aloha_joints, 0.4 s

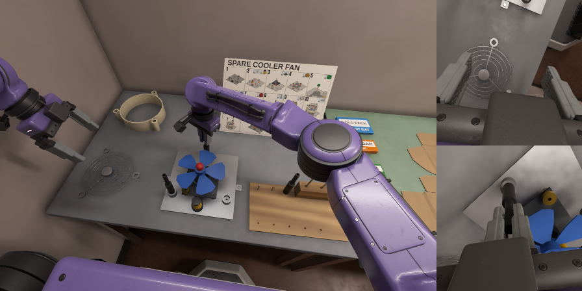R joints 92 -13 75 47 -49 -96 118, 543 112 128, 0 0 -100, -50 -86 0, 12. L joints 152 103 48 116 -27 -127 -13, 383 395 274, 6 -37 -93, -99 -17 0, 94. Torso joints 775. Base. Head 8 54. Camera 122 10 681, 58 8 -81, 13 -99 0
[2.647, 1.804, 0.844, 2.018, -0.476, -2.216, -0.220, 1.00, 1.599, -0.221, 1.305, 0.823, -0.859, -1.669, 2.055, 0.13, 0.775, 0.000, 0.000, 0.000, 0.134, 0.942]

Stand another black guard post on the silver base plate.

[2.647, 1.804, 0.844, 2.018, -0.476, -2.217, -0.219, 1.00, 1.597, -0.222, 1.303, 0.824, -0.860, -1.666, 2.055, 0.26, 0.775, 0.000, 0.000, 0.000, 0.134, 0.942]
